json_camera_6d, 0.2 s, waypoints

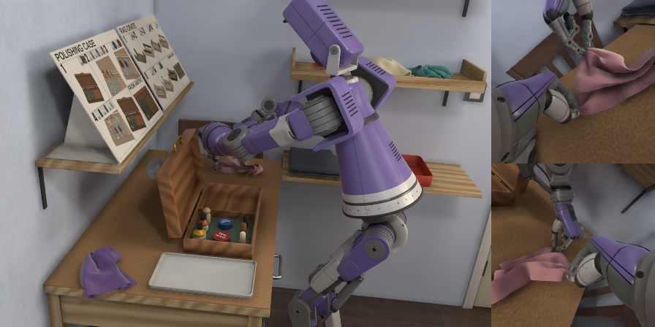R -26 -69 2059, -14 92 37, -98 -6 -20, 0, tips 16 40 123, 18 55 124, 7 45 62, -10 43 56. L -126 11 2014, -5 89 45, -7 45 -89, 0, tips 16 -40 123, 19 -54 124, 6 -45 63, -10 -43 56. Base. Camera 826, 5 -92 -39
{"right": {"position": [-0.026, -0.069, 2.059], "rotation": [0.161, 0.393, -0.906, -0.977, -0.064, -0.201], "gripper": 0.000, "thumb": [0.016, 0.040, 0.123], "index": [0.018, 0.055, 0.124], "middle": [0.007, 0.045, 0.062], "ring": [-0.010, 0.043, 0.056]}, "left": {"position": [-0.126, 0.011, 2.014], "rotation": [0.996, 0.075, -0.041, -0.070, 0.445, -0.893], "gripper": 0.000, "thumb": [0.016, -0.040, 0.123], "index": [0.019, -0.054, 0.124], "middle": [0.006, -0.045, 0.063], "ring": [-0.010, -0.043, 0.056]}, "base": [0.000, 0.000, 0.000]}

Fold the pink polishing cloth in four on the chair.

{"right": {"position": [-0.026, -0.070, 2.059], "rotation": [0.150, 0.394, -0.907, -0.980, -0.060, -0.188], "gripper": 0.000, "thumb": [0.018, 0.056, 0.117], "index": [0.019, 0.040, 0.118], "middle": [0.007, 0.045, 0.062], "ring": [-0.010, 0.043, 0.055]}, "left": {"position": [-0.123, -0.001, 2.008], "rotation": [0.996, 0.076, -0.040, -0.070, 0.447, -0.892], "gripper": 0.000, "thumb": [0.018, -0.055, 0.117], "index": [0.020, -0.038, 0.117], "middle": [0.006, -0.044, 0.064], "ring": [-0.010, -0.042, 0.056]}, "base": [0.000, 0.000, 0.000]}
